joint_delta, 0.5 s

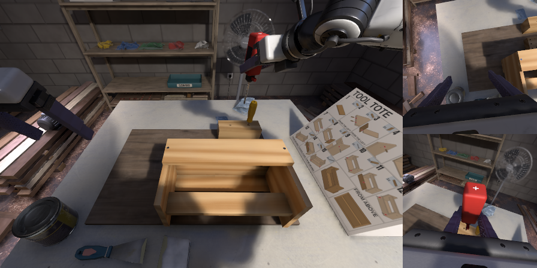R joints 121 45 -108 102 -110 49 54, 649 -156 356, 79 24 -56, 28 -96 0, 42. L joints 113 75 -83 123 -84 98 -131, 414 325 290, 34 0 -94, 0 -100 0, 112. Torso joints 316. Base. Head 0 43. Camera 153 0 531, 73 0 -68, 0 -100 0

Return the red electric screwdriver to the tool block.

R378339455398283566789490 L501500501500501501500500 T499 B500500500 E501500
